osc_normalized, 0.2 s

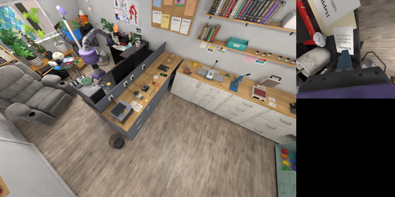R 760 0 119, 43 -1 -90, -90 5 -43, 0. Base. Camera -1147 -2248 1501, 49 28 -83, 50 -86 0

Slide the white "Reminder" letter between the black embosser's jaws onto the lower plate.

[0.172, -0.013, -0.165, 0.004, 0.001, -0.006, 1.00, 0.000, 0.000, -0.001]
